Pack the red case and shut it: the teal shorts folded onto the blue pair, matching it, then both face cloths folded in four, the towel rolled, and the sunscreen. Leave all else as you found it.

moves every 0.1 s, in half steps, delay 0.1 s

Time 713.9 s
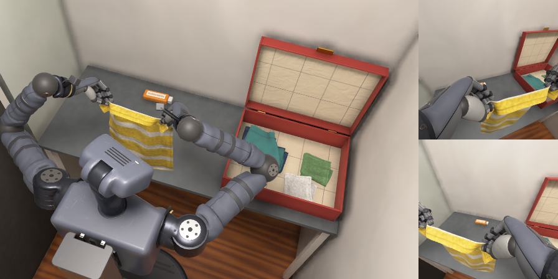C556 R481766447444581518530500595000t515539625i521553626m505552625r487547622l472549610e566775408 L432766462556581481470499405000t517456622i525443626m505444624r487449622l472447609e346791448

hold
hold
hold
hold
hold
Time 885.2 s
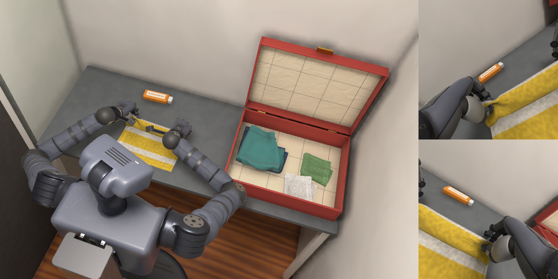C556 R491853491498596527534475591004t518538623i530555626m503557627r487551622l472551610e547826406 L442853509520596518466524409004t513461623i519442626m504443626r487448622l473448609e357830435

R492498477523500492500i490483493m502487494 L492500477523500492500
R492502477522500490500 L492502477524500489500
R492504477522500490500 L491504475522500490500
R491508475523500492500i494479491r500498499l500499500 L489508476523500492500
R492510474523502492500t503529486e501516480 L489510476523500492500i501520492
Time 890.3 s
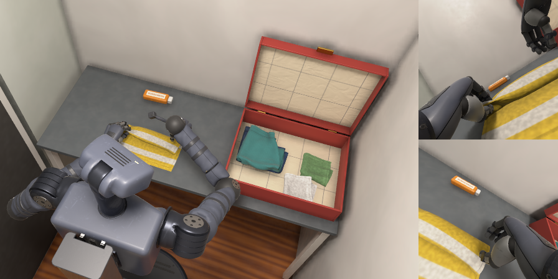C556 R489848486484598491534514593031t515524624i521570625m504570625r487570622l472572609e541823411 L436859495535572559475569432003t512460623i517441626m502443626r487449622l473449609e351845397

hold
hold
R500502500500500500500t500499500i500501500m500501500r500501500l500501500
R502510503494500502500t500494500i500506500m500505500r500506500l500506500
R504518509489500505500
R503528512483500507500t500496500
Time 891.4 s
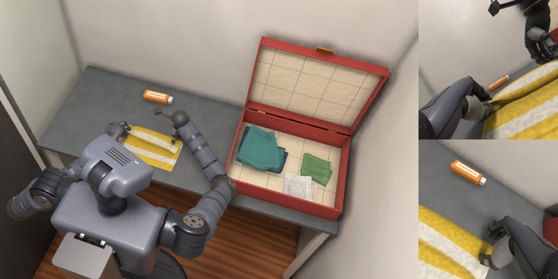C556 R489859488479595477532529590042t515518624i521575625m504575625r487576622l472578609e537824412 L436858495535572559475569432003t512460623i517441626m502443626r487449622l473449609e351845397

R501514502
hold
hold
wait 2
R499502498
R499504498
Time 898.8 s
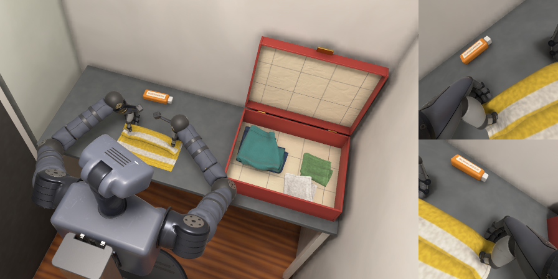C556 R489862487479595477532529590030t515523624i521567625m504568625r487570622l472571609e537826411 L440862505501594467467469411030t516477624i521432625m504431625r488430621l472429609e372826448

R498504497492500503500t500504500 L499506496492500503500t499496500
R498504497492500503500t500505499i500498500r500495500l500495500 L499504498492500503500t500496499i500502500m500501500r500505500l500504500
R499504498494500502500t501515496i500492498m500496499r500494500l500494500 L499504498494500502500t501486496i500507498m500503499r500506500l500506500
R499504498494500502500t502522493i500488497m500494498 L501504497494500502500t502478493i500512496m500506498
R500502500494500502500t502517495i500491498l501497500 L502504499492500503500t501483495i500509497
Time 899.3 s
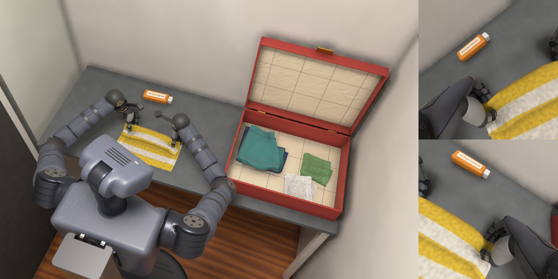C556 R489862485477593471532535588017t515531623i521562624m504563625r487562622l472564609e536825412 L440862504500592461468463413017t516469623i521438624m504436625r488438622l472436609e374825449

R501504502494500502500t501509498i500496499m500497499r500497500l501497500 L501504502t500491497i500504499m500502499r500502500l500502500
Rt501502500i500498500m500498500 Lt500496499i500502500m500501500r500502500
Rt501501500i500499500r500497500l500497500 Lt499499500i500501500l500502500
Rt500499500 Lt499501501i500501501m500500501r500502500
Rt500498501i500501500m500499500r500498499 L500504500t499502501i500500501l500502500
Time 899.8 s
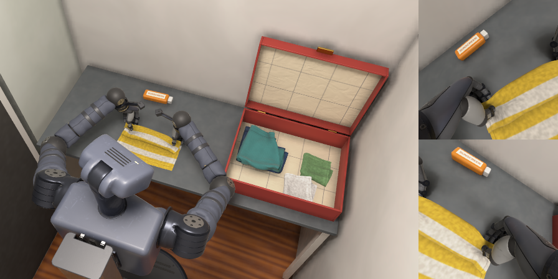C556 R489862486476592468531538587011t515535622i521559624m504561625r487558622l472559609e536825413 L440862504499591459469460414012t516466623i521439625m504438624r488441622l472439609e375825450

Rt501505499i500497499m500498499 Lt500494499i500504499m500502500
R498504497t502516494i499491497m500495498 L498504497t501483494i499511496m500505498r500502500l500502500
R497504495t503526489i499486495m500492497 L498504494t502474489i499515494m500508497
R497504495t503525489l500499500 L499504496t502475489
Ri499487495r500499500 L498504497i499515495r500501500
Rt504523489i499485494m500492497r500498500l500498500 Lt502476489m501506498r500501500l500501500
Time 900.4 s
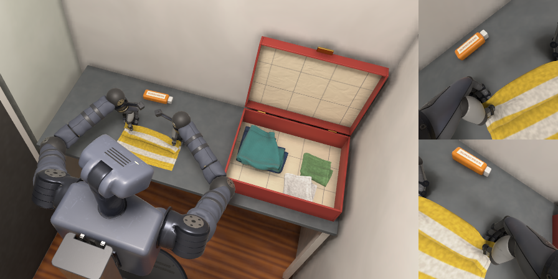C556 R488862485476592468531538587005t515539621i521558624m504560624r487557621l472558609e536825413 L440862503499591459469460414006t516462622i521441624m504441624r488443622l472442609e374825449

Rm500491497r500497500l500498500 Li499516494m501507498r500502500l500502500
Lt503475489i500517494m500507498r500502500
Rt504523489 Lm500507498r500502500
Rt504524489i500484494l500499500 Lt502474488m500508497r500502500l500501500
Rm501491496r500498500 Lt502473488i498518493r500502500l500502500
Rl500499500 Lm501508497
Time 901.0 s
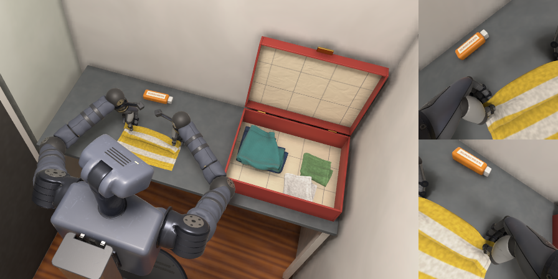C556 R488862485476592468531538587004t515540622i522557625m504559625r487555622l472556609e536825413 L439862503499591459469460414005t517462623i522442625m504443624r487447622l472445609e374825449

Rt503525489i499484494m501490497l500499500
R498504497500500500500 Lt502473487m501509497r500501500l501501500
R498502497504500499500i498483493m500490496r501498499l500499500 L501502497504500499500t502472487i498519493r500502500
R498498497509500496500t503526487i498482493m500489495r501497499l500498500 L501498497508500497500l500501500
R498494497516498495500i498482493 L499494496516502495500
R498490494519498492500t503527487 L498490494522500493500t501471486i496519492m500510496r500501500l500502500
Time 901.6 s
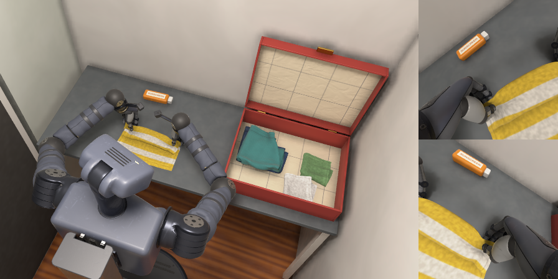C556 R488861485477594473532533589003t516540622i523557625m504558626r488553622l472554609e538826411 L440861503500593463468465412004t518462623i524442626m505443625r487448622l472446609e371826448

R498486494522500493500m501489495r500498500 L498486494523500492500r500501500
R498486494523500492500l500499500 L498484494523500492500
R498486494523500492500i497482492r500498500 L498484494523500492500i497520492r500501499
R496482493522500493500 L498484494523500492500
R495482489522500493500m500489495 L496482491525500491500
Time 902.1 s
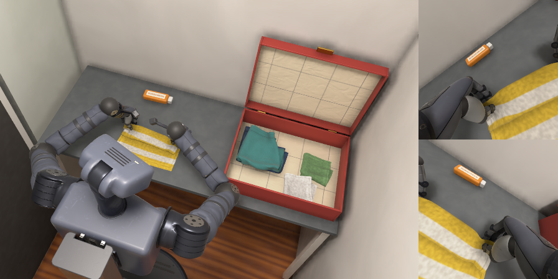C556 R488858484484598491533514593002t516541622i524557626m504557626r488551622l472552609e541828407 L439858502506598482467485407004t517461623i522441626m505443626r487449622l473448609e365827443

R495482484523500492500 L495480484525500491500t502471486i497521491r500501500
R494480480523500492500 L494482480523500492500
R493482478523500492500t503526487i495482492e514504486 L493484478523500492500
R493488478523500492500r500499500l501499500 L490486478523500492500m500510495
R493490478522500490500i496481492 L490490478522500490500i503522491
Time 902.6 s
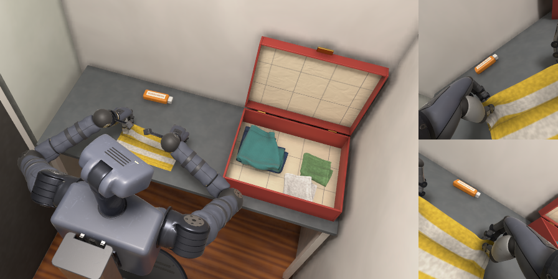C556 R487852480492599515533488594001t515542622i522557626m503557626r488550622l472552609e545831402 L438853498515599507466512407003t515460623i517441626m504443626r487450622l473448609e353829433

R492494477522500490500 L492494477522500490500t504472487l500501500
R492496477523500492500 L492494477523500492500
R491498475523500492500 L493496476523500492500i501523491
R491498475523500492500 L491500475523500492500r500501500
R491502475522500493500 L491504475522500493500m501511495
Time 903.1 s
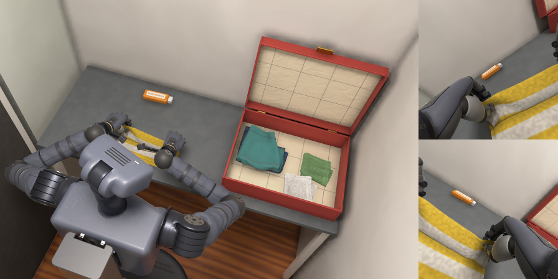C556 R485851474500593537531465588000t515542622i521557626m503557626r488550622l473551609e546835397 L436851493523593528468534412002t519459623i524440627m503443626r487450622l472449609e345830420

R491506475522500493500m501488495 L491506475521500491500t500472486
R492510474522500493500e504512481 L492510474521500491500e482510447
R493512476521500491500t504526488 L492512474522500493500r500501500
R492512477519500492500i498480491r500499500 L491512475522500493500m502511495l500501500
R491512475517500493500 L492512477519500492500
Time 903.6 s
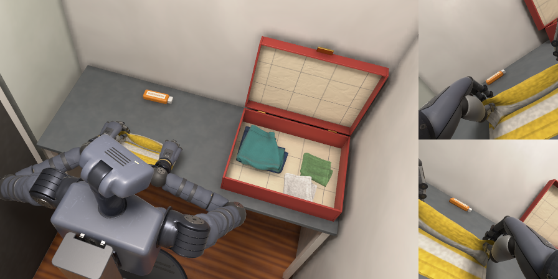C556 R483852468507584555528446579000t515542622i521558626m503557627r488550622l473551609e547838391 L434852486529584546471554421001t519459623i527441627m503444626r487451622l472449609e341834405

R492514477516500495500i500479491r500498499l500499500 L493512478516500495500
R494514480514500496500t505526487 L493514478514500496500
R494516480514500496500 L493516478511500495500
R494516480511500495500m502488494 L492516481511500495500
R495514484509500496500 L495514484509500496500
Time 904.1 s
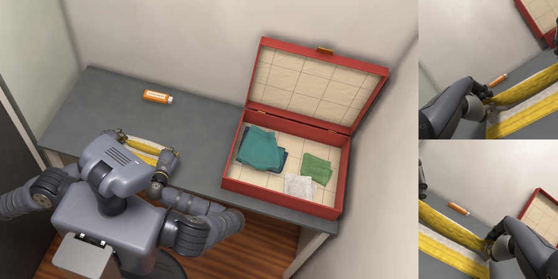C556 R481856463510574566525434571000t514543622i516558626m503557626r487549622l473550609e546842386 L432856481533575557474565429001t519458623i527441627m504443626r487452622l472450609e343839389

R495512489506500498500t505526487i503478491 L497512488508500497500
L497508495
R499502498502500499500
Ri494481492
Ri492483493 L500500500
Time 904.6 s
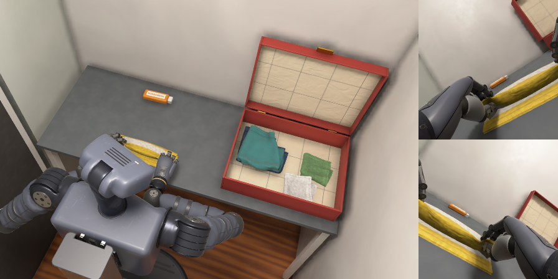C556 R480857461512571569524430568000t517543623i528554625m504557627r487549622l473550609e546843385 L431858479535572560475569432001t519458623i527441627m504443626r487452622l472450609e345841383

hold
Rt503527487m500487494
Ri496481491
Rt505526487i498481491m501488494r500499500 Lt500473487
R501498497t504516492i497488494m502493496r500504501l499504501 L499498498t499483492i493516493m500506496r500495500l499495501
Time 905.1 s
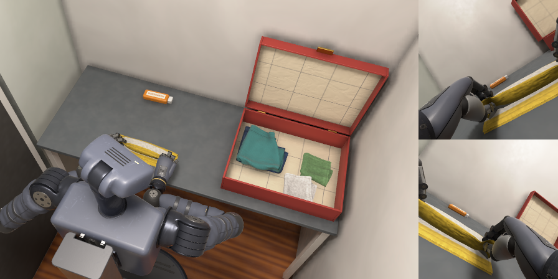C556 R480857461512571569524430568000t514543623i524555626m503557627r487549622l473550609e545843385 L431857479535572560475569432001t519458623i527441627m504443626r487452622l472450609e345841383

R499498496t502498499i499502498m501503498r500511501l499509501 L499498496t497501499i494502497m500497498r500487501l499489501
R501498494t503485502i503511500m501509499r500515501l499516501e501496504 L497498495t497514502i496493499m500490499r500484500l500483501
R499496496t502482503i501511500m501509499r501511499l500516500 L497496495t498516502i498493498m501490499r501489500l501487500
R499494496498500501500t501484502i500510500m500508500r500507499l501509499 L499494496t498515501i499493499m500492500r500492499l501492499
R497496495t500494501i500503500m500503500r500505499l501505499 L499496496t499507500i499497499m500497500l500496499
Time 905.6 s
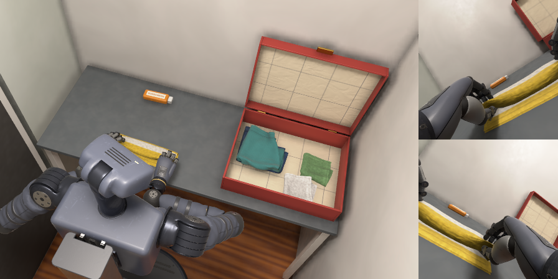C556 R480857460512571569524431568023t515529625i521566626m504566625r488563622l472567610e546843385 L431857478534572560475569432022t515471624i521434625m504433625r488436622l472433610e344840382

Rt500499500 Lt500501500i500499500r500497500
Rt500501500i500499500m500499500 Li500501500m500501500
Lt500495499i500499500r500503500l500503500
Lt501491499i500502500
Rt500501500 Lt501488497i500504499m500502499
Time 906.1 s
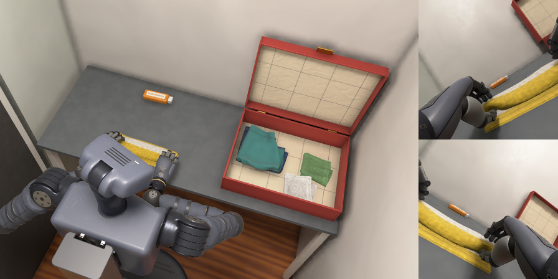C556 R479856459511572569524431568027t515526625i521568625m504567625r487568621l473570609e546843385 L430856477535572560475569432024t515471624i521432625m504432625r487435621l472433609e344840382

R501496497t500494500i500506500m500506500r500507500l500506500 L501496497t501494499i500502500m500500499r500499501l500499500
R498490489497500502500t500486500i500514500m500514500r500512500l500515500 L496490491498498501500t499512503i500489503m500489502r500487502l499488501e486488507
R496482486492502503500t500478500i500522500m500521500r500518501l500517500 L496482486492498503500t499530504i500472503m500478503r500473501l499476499e475476521
R497476488488502503500t500475500i500525500m500524500r500524500l500519497 L497476488486500504500t500536502i500468500m500473502r500469499l500472496e468468538
R498474494483500507500t500481500m500520500r500517500l501514496 L498474494483500507500t500529499i500478498r500477498e469464554
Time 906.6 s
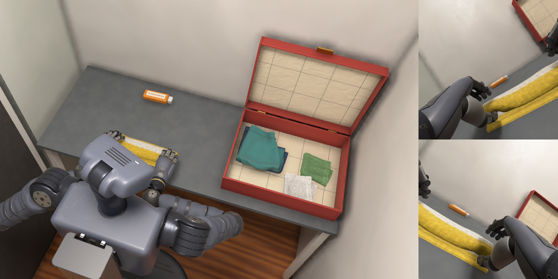C556 R479853457511576565526435572070t515505625i521590626m504589626r487588623l472590609e545843386 L430853475533576557475565428065t515491627i521409628m504413627r487410623l471410609e339836386

R498474501478500507500t500488499r500514499l500511495 L503476501480500506500i500490498m500486498r500488499l502492497e474464570
R502474506477500508500i500504499 L506476506477500508500l501496498e483468576
R504478509477500508500i500503500 L507478507477500508500
R505480511477500508500 L508480509477500508500
R502482511477500508500 L508484509477500508500
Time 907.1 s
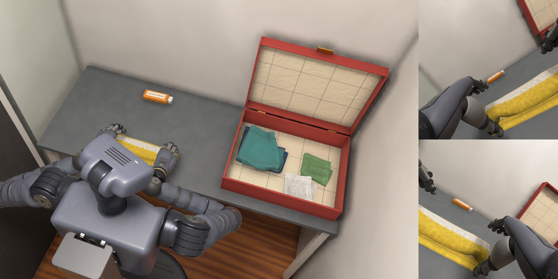C556 R479847457504588547530454584094t515493624i521602625m504601626r487601622l473597606e543841391 L431847475527588540471547416093t515507625i521399626m504399625r487398622l472400605e336828405

R503486512477500508500 L509486511477502508500
R503492512477500508500 L509490511477502508500
R503496512477500508500 L509494511477500508500l500499500
R503498512478500507500e494490520 L509498511477500508500
R504498514478500507500 L508498512477500508500
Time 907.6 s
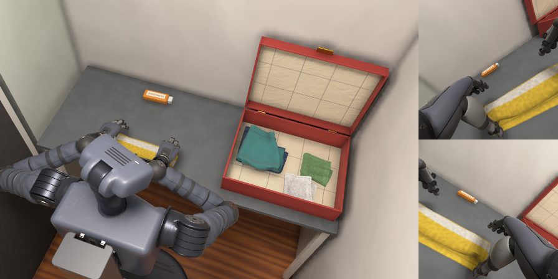C556 R480845460497596526533476591094t515493624i521601626m504601626r487601622l473597606e541839396 L433845477520596519468525409093t515507625i521399626m504399625r487398622l472400605e342827419

R505498516477500508500 L509498513477500508500
R507498517477500508500 L509498513477500508500
R507500517477500508500 L509500513477500508500
R505500516478500510500 L510500515478500510500
R507500517477500508500e494486520 L510500515478500510500
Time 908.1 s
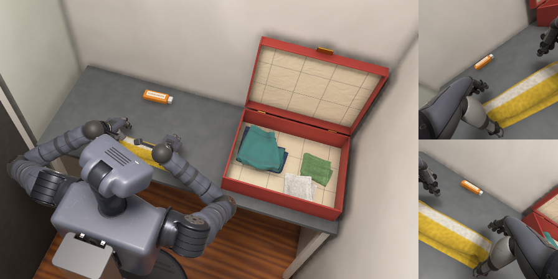C556 R481845463489599504534500594094t515493624i521601626m504601626r487601622l473597606e538837400 L435845480512599497466501406093t515507625i521399626m504399625r487398622l473401605e351828431

R507500517478500507500e502476525 L507498514478500507500
R503500515484500505500e507476522 L506498513483500507500
R501498509491500504500e507482514 L506500508489500505500
hold
hold
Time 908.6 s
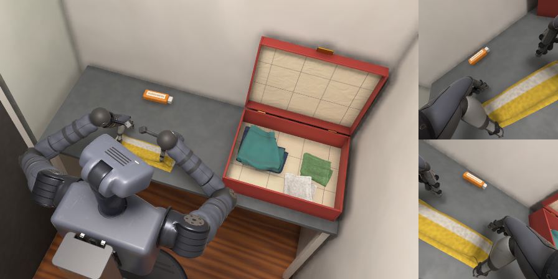C556 R481845466484598491533514593094t515493624i521601626m504601626r487601622l473597606e539832405 L437845482507598483467487407093t515507625i521399626m504399625r487398622l473401605e357827438

hold
hold
R500510500502500499500 L499508498502500499500
R501520497504500499500 L498516497503500498500
R499528496508502497500 L499526496508500497500
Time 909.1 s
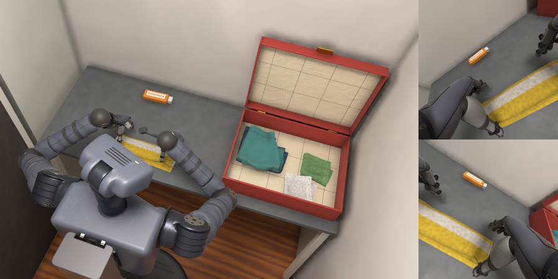C556 R481847466484599493533512594094t515493624i521601626m504601626r487601622l473597606e539833404 L436847482507599485467488407093t515507625i521399626m504399625r487398622l473401605e356828436

R499534496509500496500 L499534496509500496500
R499540496509500496500 L498538497509500496500
R499540498509500496500 L498540497509500496500
R499540498508500497500 L501540497507500496500
R500538500504500499500 L499538498503500498500
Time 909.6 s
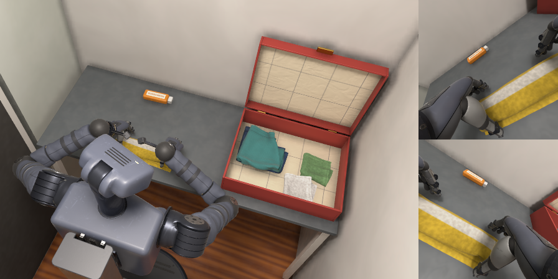C556 R481857465488599501534503594094t515493624i521601626m504601626r487601622l473597606e541838398 L436857481511599493466497406093t515507625i521399626m504399625r487398622l473401605e352831429

R500532500 L500530500
R500522500 L500524500502500499500
R500512500502500499500
hold
hold
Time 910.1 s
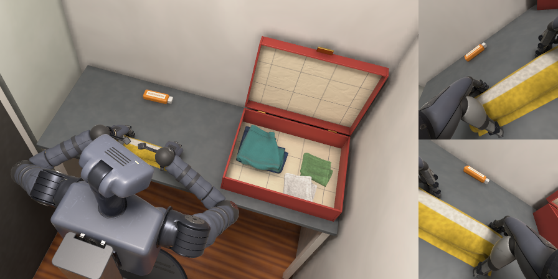C556 R481863465488599502534502594094t515493624i521601626m504601626r487601622l473597606e541839395 L436862481511599494466498406093t515507625i521399626m504399625r487398622l473401605e351832426

hold
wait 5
Rt500509500i500493500m500492500r500492500l500491503 Lt500493500i500508500m500508500r500507500l500508503
Rt500512500i500490500m500489500r500488500l500488503 Lt500489500i500511500m500512500r500511500l500511504
Rt500511500i500490499m500489500r500488500l499487502 Lt500490500i500510500m500512500r500511500l500512503
Rt500511500i500491500m500488500r500488500l499492500 Lt500491499i500510499m500512500r500511500l499511500
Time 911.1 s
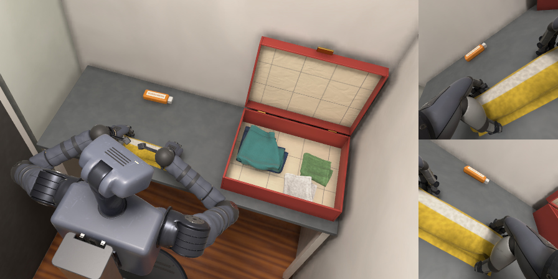C556 R481863465488599503534502594072t515504625i521591626m504590626r487590622l473584611e541839395 L436862481511599494466498406072t515497625i521410626m504410625r487409622l473415610e351832426

Rt500512500i500489500m500488500r500488500l499495499 Lt500490500i500510500m500512500r500511500
Rt500511500i500489500m500488500r500488500l500492499 Lt500490500i500511500m500512500r500511500l499504498
Rt500510500i500490500m500488500r500488500l500490499 Lt500489500i500512500m500512500r500512500l500508499
Rt500510500i500488500m500487500r500488500l500491500 Lt500490500i500512500m500512500r500512500l500505500
Rt500510500i500487500m500494500r500495500l500495500 Lt500490500i500512500m500505500r500511499l500506500
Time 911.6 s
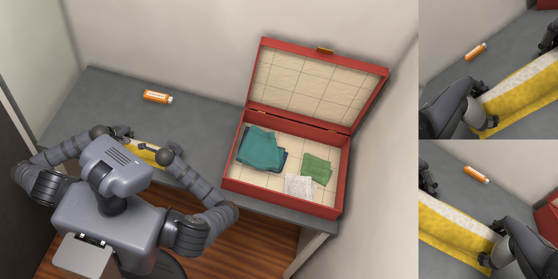C556 R481863465488599503534502594043t515518625i521577626m504574626r487573622l472571609e541839395 L436862481511599494466498406044t515484625i521425626m504426626r487425622l472425609e351832426

Rt500509500i500493500m500494500r500495500 Lt500489500i500506500m500506500l500505500
Rt500505500i500495500 Lt500496499i500504499m500503499r500507500l500508500
Rt500506499i500495499m500497499r500493500l500496500 Lt501483495i500510497m500508498r500507500l500508500
Rt501516495i499488497m500494498r500492500l500493500 Lt502473491i499517495m500510497r500507500l500507500
Rt502520494i499487497m500493498r500493500l500493500 L500500500t502478493i499514496
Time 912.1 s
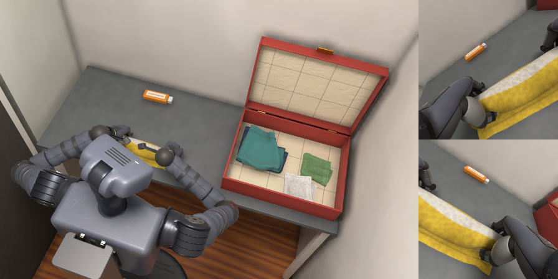C556 R481863465488599502534502594022t515528624i521565625m504566625r487563622l472565609e541839395 L436862481511599494466498406012t515465622i521439624m504438624r487439622l472437609e351832426

Rt501512497i500492498m500495499 Lt502489497i499508498m500505499r500503500l500503500
Rt501505499i500494499r500498500 Lt502495499i500506499m500503500r500503500l500503500
Rt501500500r500498500l500498500 Lt502498500i500505499r500503500l500503500
Rt500499501m500499500r500498500 Lt501500500i500505499m500502500r500503500l501503500
Ri500497499r500498500 Lt501501501i500504500r500503500
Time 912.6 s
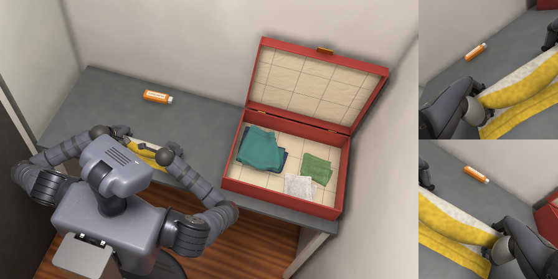C556 R481863465488599502534502594015t515532623i521562625m504562625r487558622l472559609e541839395 L436862481511599494466498406011t515466622i521439625m504440624r487443622l472441609e351832426

Rt500500501l500499500 Lt501501501i500503500m500501500l500502500
Ri500498500m500499500r500498500l500499500 Lt501501501i500502500
Rt500501500 Lm500501500r500502500l500502500
Rl500499500
Rm500498500r500498499l500498500 Lt500499500
Lt500499500
Lt500499500
Ri500497500 Lt500499500
Lr500501500
hold
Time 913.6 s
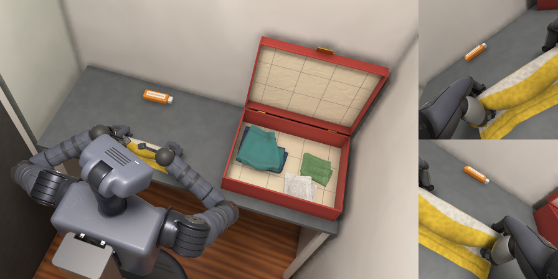C556 R481863465488599503534502594016t515530625i521560626m504561625r487555621l472556609e541839395 L436862481511599494466498406014t515470624i521440625m504441625r487446622l473444609e351832426

Rm500499500r500498500l500499500 Ll500501500
hold
Lt500499500
Rm500499500
Lm500501501
Lt500499500
Li500502500m500501500r500501499
Lm500501500
Lm500501500r500502500l500501500
Lt500498500i500502500
Lm500502500
Li500503500l500501500
Lt500497499r501502499
Lt500496499i500503499m500502499l500502500
R500496500e504492502 L500496500i500503499
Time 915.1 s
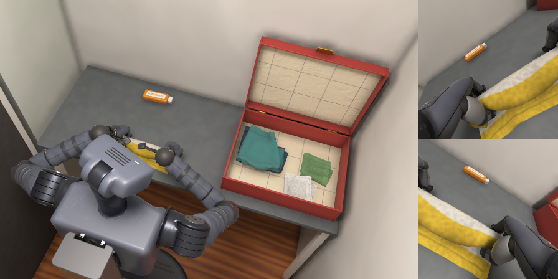C556 R481863465488599503534502594016t515530625i521560626m504560626r487554622l472555609e541839395 L436862481511599494466498406013t515471625i521442626m504443626r487449622l472447609e351832426

R500484500e504480502 L500484500e499482503
R500468500e503468501 L500468500e499466503
R501456497e500460500 L500456500e499458503
R501448497i500498499e499456503 L500450500e501456504
R500452500e499458503 L500452500e502458503
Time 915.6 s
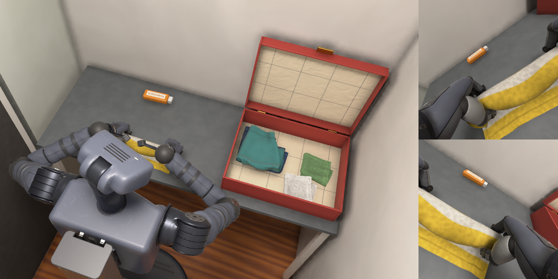C556 R481855465488599503534502594016t515529625i521560626m504560626r487554622l472555609e541831396 L436854481511599494466498406012t515471625i521442626m504444625r488449622l472448609e351824427

R499460503e500460500 L500458500e501460502
R501462502t500503500e500460500 L500462500e500460500
R500462500e500460500 L500462500e500460500
R500462500e500460500 L500462500e502462499
R500468500m500499499e499462496 L500468500e501462497
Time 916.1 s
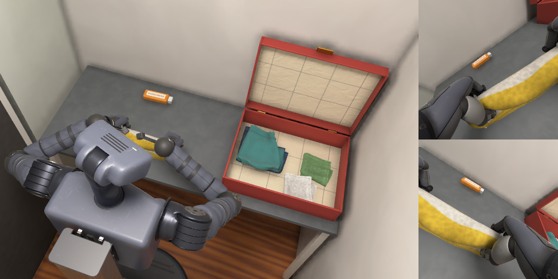C556 R481843465488599502534502594015t515530625i521560626m504560626r487554622l472555609e541820396 L436843481511599494466498406012t515471625i521442626m504444625r488449622l472448609e351813427

R500482500t500503499i500497499r500499500l501499500e501474494 L500484500e499474496
hold
Ri500497500m500499500
L500498500
hold
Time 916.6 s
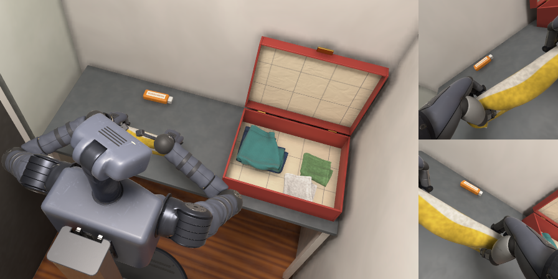C556 R481840465488599502534502594015t515530625i521559626m504560625r487553622l473554609e541816395 L436840481511599494466498406012t515471625i521442626m504444625r488449622l472448609e351810426

hold
Rm500499500
hold
hold
hold
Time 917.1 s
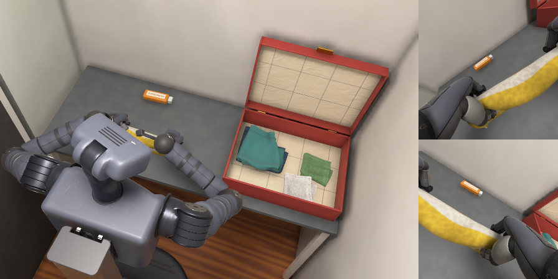C556 R481840465488599503534502594015t515529625i521559626m504559626r487553622l473554609e541816395 L436840481511599494466498406012t515471625i521442626m504444625r488449622l472448609e351810427

Rt500504499
hold
hold
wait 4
R508492502500496500500 L506490494501496502500
R518480505500490500500 L512482490501490502500
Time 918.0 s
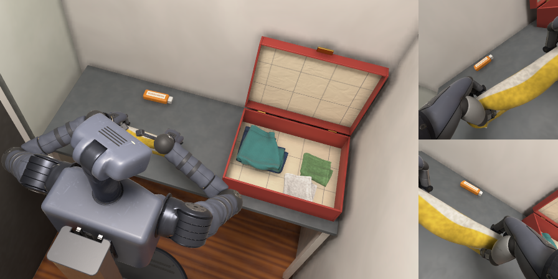C556 R481840465488599502533502594015t515530625i521559626m504559626r487553622l473554609e542816395 L436840481511599494467498406012t515471625i521442626m504444625r488449622l472448609e352810427

R527470508501484502500 L520472482501484502500
R533464510501480502500 L523466477503480501500
R535464510502478499500 L527464475502476499500
R535466513502476499500 L527468475502476499500
R533472514503476501500 L528472477503478501500
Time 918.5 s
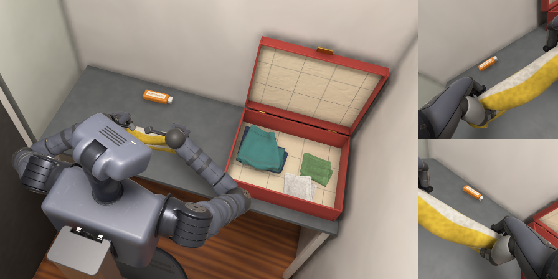C556 R489831468488599502517500599014t516530625i521559626m504559626r487553622l473554609e551810395 L442831476512599498484500401012t514471625i521442626m504444625r488449622l472448609e362815430

R533476514503478501500 L530476476501478502500
R532478512501478502500 L531476475501478502500
R530480513501478502500 L530480476501478502500
R525482512503482501500 L526484478500482500500
R520488508502484499500 L528484481502488499500e530482535
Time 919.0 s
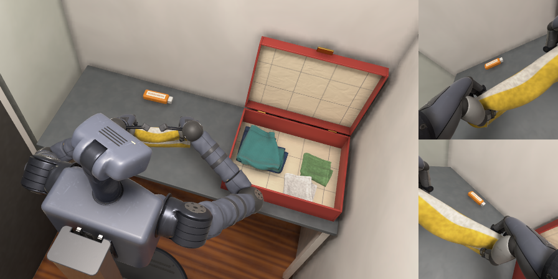C556 R498825472487599501496499600014t516530625i521559626m504559626r487553622l473554609e559804393 L450825470511599502505501400012t514471625i521442626m504444625r488449622l472448609e378820434

R516490506500486500500 L528488484502490499500e493416588
R518490510500486500500 L521492484500484500500e485364620
R522488512503482501500 L520492482498480501500e507350613
R527488511503480501500 L525490479498478501500e541356591
R528488510501478502500 L532488476498476501500e565368570
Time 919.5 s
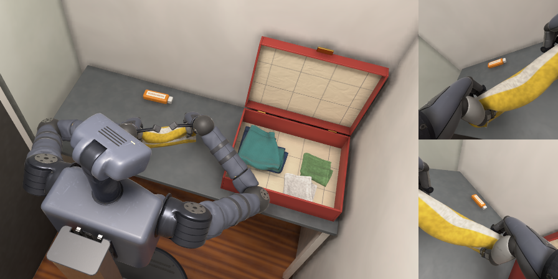C556 R503822474487599500480497598014t516530625i521559626m504559626r487553622l473554609e564800391 L457822465511599505519503402012t514471625i521442626m504444625r488449622l472448609e382788460

R525488510500480500500 L531488477500478500500e570398545
R518492510502484499500 L525490483500484500500e558426526
R509496506501490502500 L515496490498490501500e538458514
Le515484505
R500498500500498500500 L499498498
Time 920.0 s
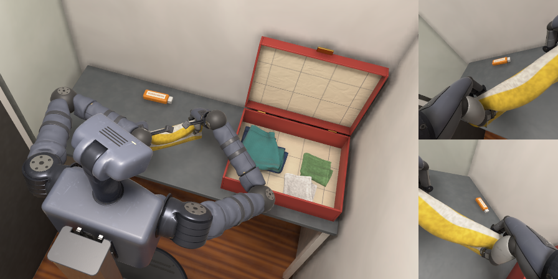C556 R508820477486599499467496594014t516530625i521559626m504559626r487553622l473554609e566798391 L463820460510599507534504406012t514471625i521442626m504444625r488449622l472448609e395771467

hold
hold
hold
B500500497
B500500490
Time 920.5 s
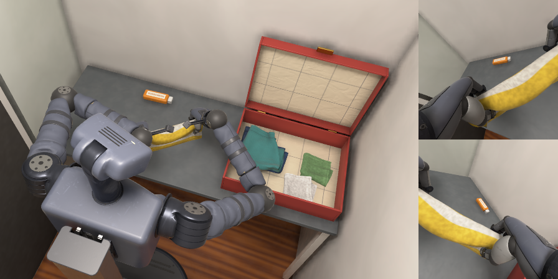C556 R508820477487599499466497594014t516530625i521559626m504559626r487553622l473554609e566797391 L463820460510599507534503406012t514471625i521442626m504444625r488449622l472448609e395771467

B500500479
L502500499 B500500469
L504500499 B500500461
R503500498 B500500453
B500500445
